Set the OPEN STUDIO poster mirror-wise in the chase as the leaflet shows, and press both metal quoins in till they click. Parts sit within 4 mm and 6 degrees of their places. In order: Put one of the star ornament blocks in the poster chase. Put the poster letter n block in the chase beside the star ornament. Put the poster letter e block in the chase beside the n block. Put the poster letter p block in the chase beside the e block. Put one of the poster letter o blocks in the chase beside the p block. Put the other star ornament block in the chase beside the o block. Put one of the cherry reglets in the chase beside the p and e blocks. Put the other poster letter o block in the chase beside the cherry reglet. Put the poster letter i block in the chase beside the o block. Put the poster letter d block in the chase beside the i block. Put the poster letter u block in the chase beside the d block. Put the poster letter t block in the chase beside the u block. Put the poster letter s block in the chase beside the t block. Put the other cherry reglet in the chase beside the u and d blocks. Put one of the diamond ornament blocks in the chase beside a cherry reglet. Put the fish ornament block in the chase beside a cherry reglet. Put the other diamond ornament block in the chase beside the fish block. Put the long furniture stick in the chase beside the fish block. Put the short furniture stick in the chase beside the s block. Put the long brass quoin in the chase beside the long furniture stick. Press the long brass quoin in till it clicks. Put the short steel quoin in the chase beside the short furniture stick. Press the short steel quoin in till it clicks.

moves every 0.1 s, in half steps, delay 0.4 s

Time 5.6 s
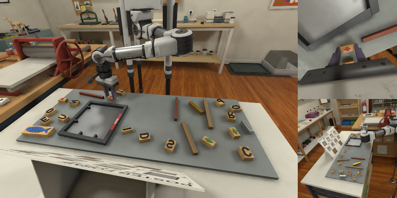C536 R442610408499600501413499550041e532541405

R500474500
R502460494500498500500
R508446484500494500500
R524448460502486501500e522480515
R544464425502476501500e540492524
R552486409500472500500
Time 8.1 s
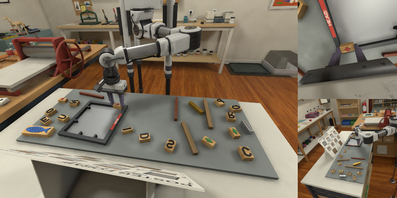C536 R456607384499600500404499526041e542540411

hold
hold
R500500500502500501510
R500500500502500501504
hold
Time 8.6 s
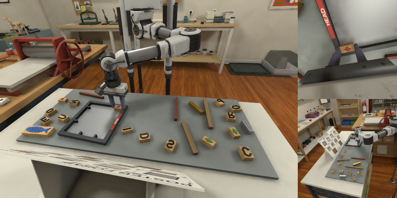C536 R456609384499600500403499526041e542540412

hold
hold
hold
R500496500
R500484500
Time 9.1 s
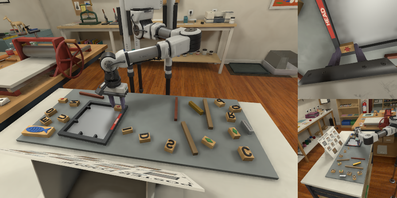C536 R456609384499600501403498526045e542541412

R497470501
R488454504500498500500
R472444506
R437446514500494500500
R403458523500492500500
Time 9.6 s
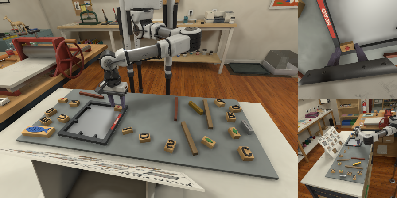C536 R456607384499600501403498526045e542540412

R385476526500490500500
R382490528500488500500e392502452
R382498529500488500500
R382500529500490500500
R382506528499490502500
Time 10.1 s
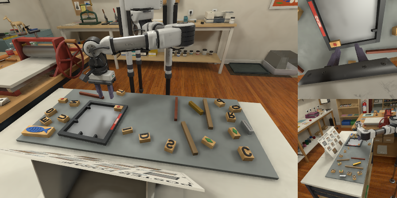C536 R441594388499600501402499522045e533533406

R387514527499490502500
R403526523499490502500
R424534518500492500500
R451534511
R472530506499498502500
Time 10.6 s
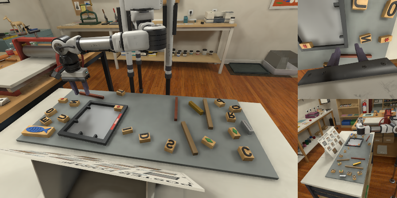C536 R410595395499600501401499511045e503533396

R487518501
R495508502
hold
hold
hold
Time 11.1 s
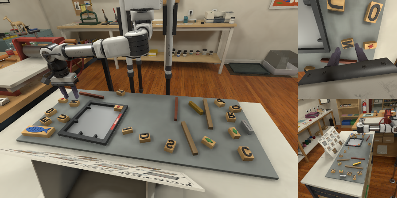C536 R395603399499600501400499506045e485537394

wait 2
R503510499500500500506
R503520499
R503528499
R500528500
R500522500
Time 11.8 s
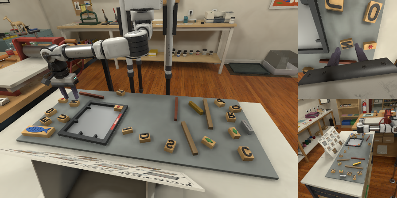C536 R394603399499600501400499506045e485538394

R500516500
hold
hold
R500500500
hold
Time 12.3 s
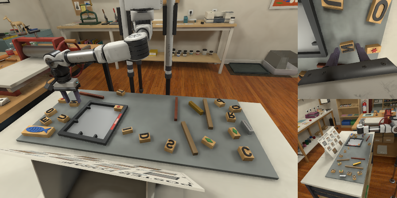C536 R395610399499600501400499506051e485540394

R500500500500500500482
hold
hold
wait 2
R500498500
R500492500
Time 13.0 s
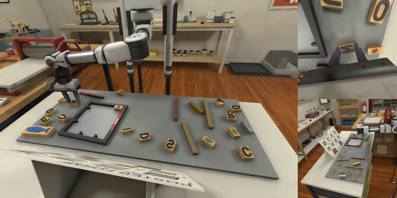C536 R395610399499600501400499506041e485541394

R500480500
R502466501
R507450498
R520438493501502498500
R553440480501506498500
R588450467500508500500
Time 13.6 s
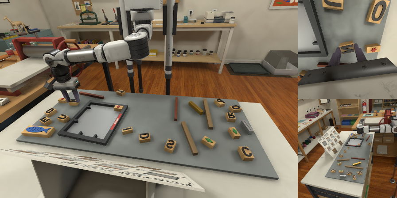C536 R395606399499600501400499506041e485539394

R609470461500510500500e605490510
R615488458500512500500e611504517
R615498456501512498500
R615500456501510498500
R616508459501510498500
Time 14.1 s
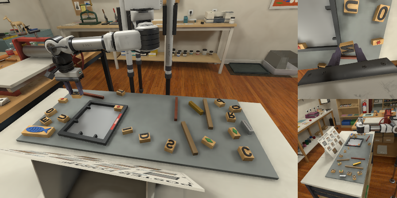C536 R408593394499600501401499511041e496532395

R614514460500510500500
R597526465500510500500
R575536471501508498500
R548536482
R528530489498502499500
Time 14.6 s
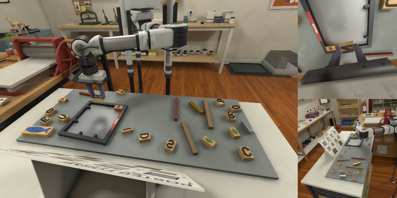C536 R442594382499600501402499522041e530534404

R512518496
R505508498
hold
hold
hold
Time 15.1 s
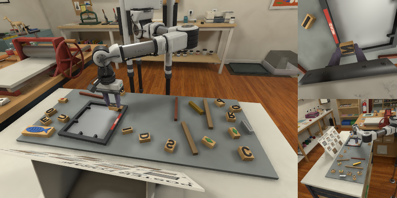C536 R454602377499600500403499526041e538537409

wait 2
R502512501
R502522501
R502528501
R502528501
R502522501
R501514503
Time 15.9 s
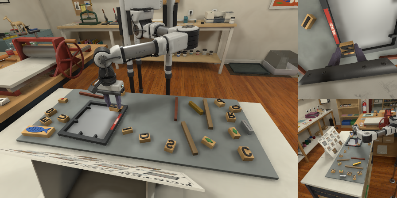C536 R454603377499600500403499526041e538538409

R503506503
hold
hold
hold
R500500500502500501510
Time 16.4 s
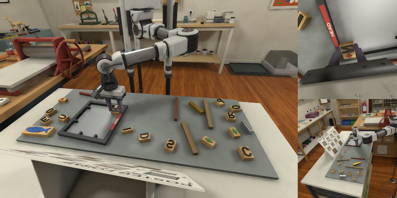C536 R454609378499600500403499526041e539541409

R500500500500500500504
hold
hold
hold
hold
R500492500
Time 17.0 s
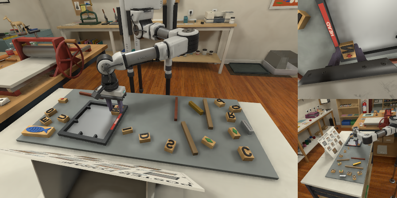C536 R454609378499600500403499526041e539541410

R500476500
R494458500
R479444498502502501500
R449442493500506500500e458480475
R413452488500510500500
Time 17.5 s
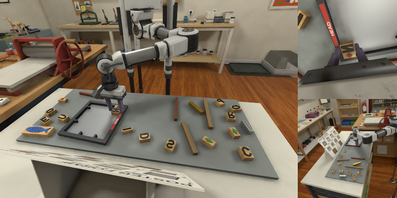C536 R454607378499600500403499526045e539539410

R386468484500512500500
R374484482500514500500
R372496483500514500500
R372500483500514500500
R374500482500514500500
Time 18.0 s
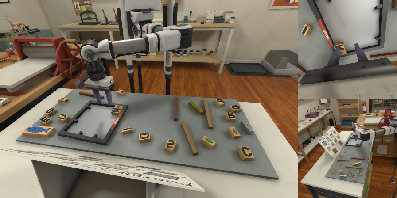C536 R441595376499600501405499531045e531535405

R374500482497514501500
R374504482497514501500
R374510482499514502500
R386522484499512502500
R407534486497510501500
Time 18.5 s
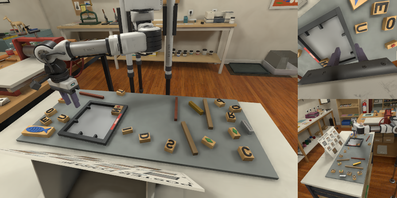C536 R408594371500600502410499543045e498534395

R434540488497508501500
R461536491
R481528495498502499500
R493514497
R498506499
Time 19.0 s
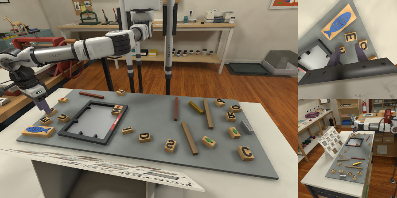C536 R379599368500600502415499553045e466537397

hold
hold
hold
hold
hold
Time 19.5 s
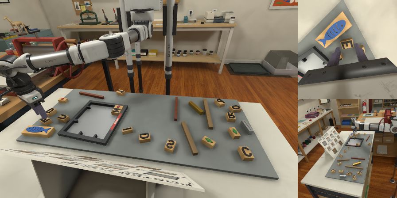C536 R375604367500600501416499554045e459540399

R499510497500500500506
R499520497
R500528500
R500528500
R500524500
R500516500
R500508500
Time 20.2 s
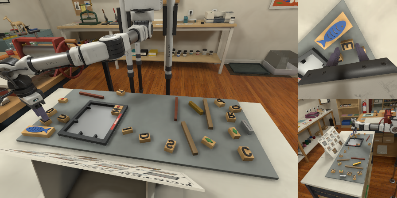C536 R375607367500600501416499554051e459541400

hold
hold
R500500500500500500482
hold
hold
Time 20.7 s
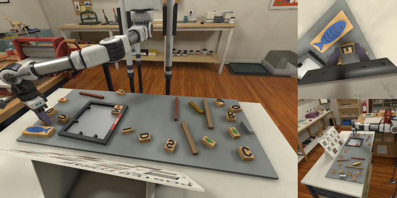C536 R375611367500600501416499554051e458543400

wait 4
R500498500500500500490
R500492500
R500480500
R502466501
R508448501502498501500
R519436501502496501500
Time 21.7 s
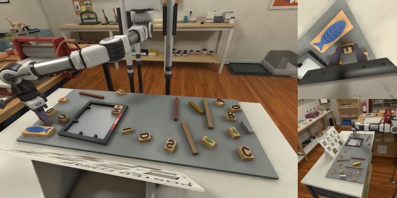C536 R375611367500600501416499554041e458543400

R555438502500494500500
R593448504500490500500
R618468505500486500500
R624486505503486499500
R626498506503486499500e625500497
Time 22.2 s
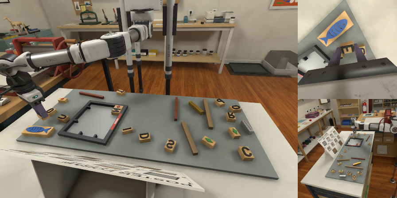C536 R378599367499600501415499552041e465536398

R626502506503486499500e628506506
R628502506500486500500
R628502506500486500500
R628510506503486499500
R624516505503486499500
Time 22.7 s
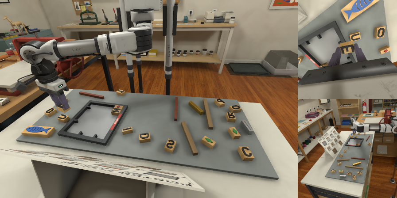C536 R405592368499600501410499543041e492533395

R606528504503488499500
R582538504500490500500
R552538503501494498500
R530530501501496498500
R513520501
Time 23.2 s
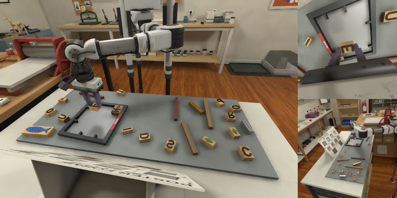C536 R439594369498600501405498531041e524534401

R506510500
hold
hold
hold
hold
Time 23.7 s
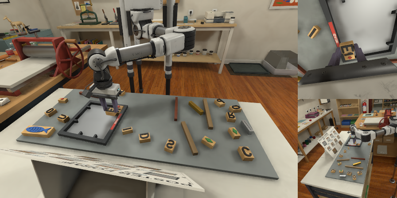C536 R451602370499600501403499526041e534538406

hold
R502510501
R502520501
R502526501
R502528501499500502500
R502522501
R502514501
R503506503
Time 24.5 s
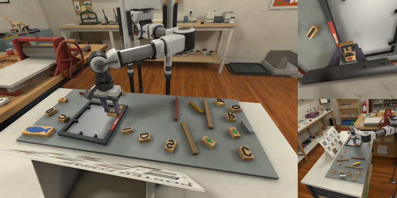C536 R452604370499600501403499526041e534539407

hold
hold
hold
R502500501501500498510
R502500501500500500504
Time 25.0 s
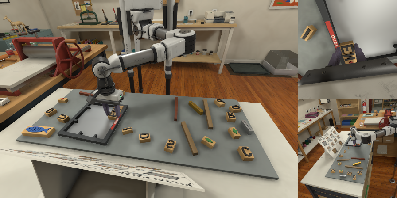C536 R452609371498600501403498526041e535541407

R500500500
hold
hold
hold
R500492500
R500476500
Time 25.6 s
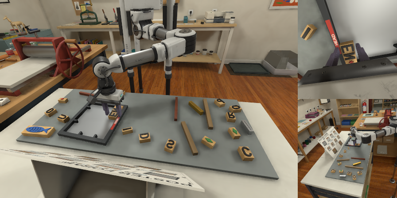C536 R453609371498600501403498526051e535541407

R510456502500496500500
R524442505503488499500e519480512
R555442508503472499500e544478530
R596454513500454500500
R624472518500442500500
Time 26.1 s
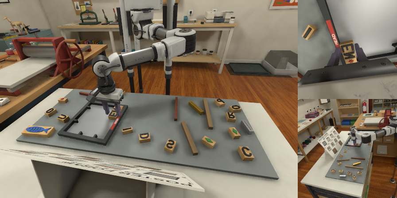C536 R453607371498600501403498526045e536540407

R634486519500436500500
R634498519503434499500
R634500519503436499500
R636500520503436499500
R636500520501436498500
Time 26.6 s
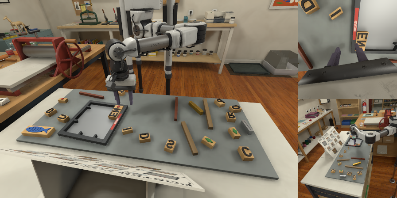C536 R471594373498600501400498495045e550534418

R636500520501436498500
R634500519501436498500e540502592
R636500520503434499500
R636500520502434501500
R634500519500436500500
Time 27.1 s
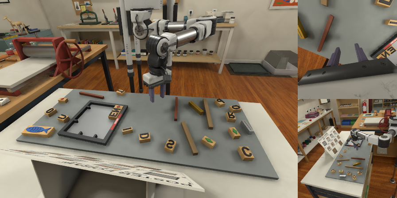C536 R507594378498600501420499440045e569532444

R634500519501436498500
R634502519501436498500
R634506519501436498500
R621516519501442498500
R601528515501452498500
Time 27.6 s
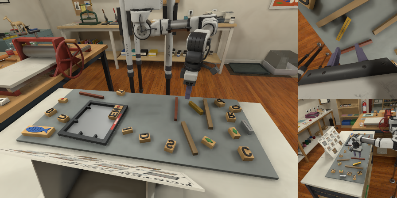C536 R542594383497600501468500405045e577533467

R573536511501464498500
R545534506501478498500
R523524502501490498500
R510514502500496500500
hold
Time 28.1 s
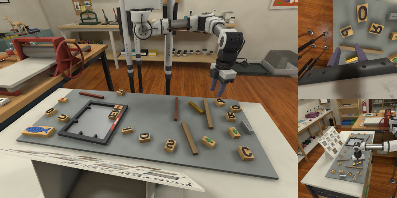C536 R575597388497600501522501402045e579534478

hold
hold
R501500498
hold
hold
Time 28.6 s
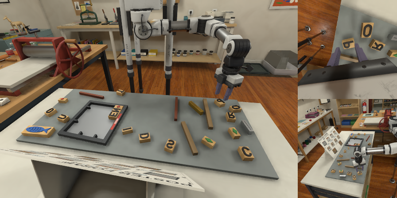C536 R581603389497600501533502406045e579536478

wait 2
R499510497499500497506
R498520495497500497500
R500528496
R501530498
R500526500
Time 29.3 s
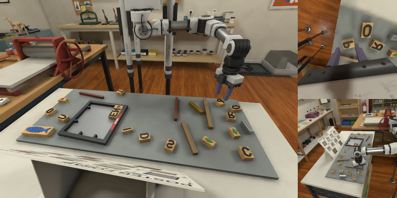C536 R582603389498600501533502406045e579536478

R500518500
hold
hold
R500500500
hold
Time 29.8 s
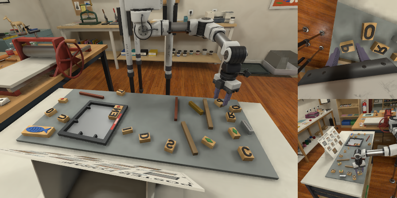C536 R581610388499600500533500406051e579540478

R500500500500500500482
hold
hold
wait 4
R500498500
R500492500
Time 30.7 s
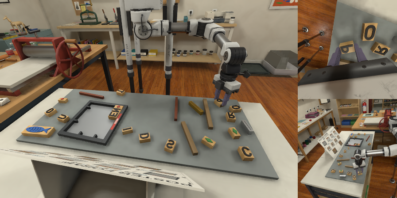C536 R581610388499600500533500406041e579540478

R500480500e501496503
R498466499e500492500
R493448497500504500500
R478436496500510500500
R440438488500528500500
R403452480500546500500
R381472476502556501500
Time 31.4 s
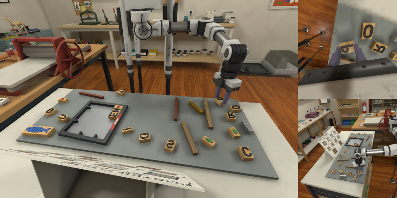C536 R581605388499600500533500405041e579537478

R374488475502558501500
R373498475500560500500
R373500475499560502500
R373500475499560502500
R373502475500560500500
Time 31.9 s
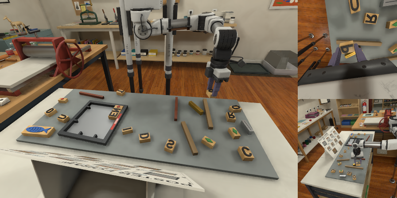C536 R563593384499600500503500400041e578532474

R373502475500560500500
R373500475502558501500
R374500475501558503500
R374500475499560502500e451510410
R373500475499560502500e443508409
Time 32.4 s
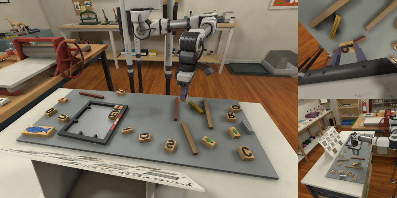C536 R526593377500600500445500416041e573531452

R373498475500560500500e435508408
R373498475498560499500e427502412
R373500475497558501500e419506415
R374506475499558502500e416510423
R378514477499558502500
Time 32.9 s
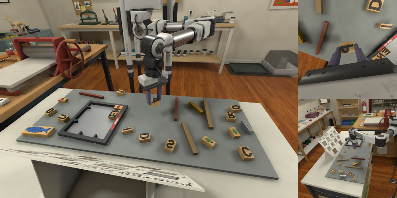C536 R493593371499600501410499457041e559532428

R396528479500550500500
R418536484500538500500
R448536491499524502500
R471530493497514501500
R488518498
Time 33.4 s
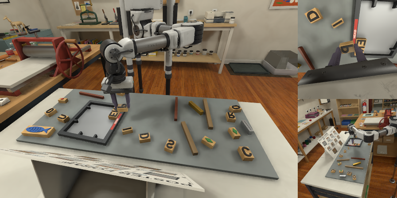C536 R460595365499600501400499510041e537535408

R494508500
R500502500500500500500
hold
R501500498
hold
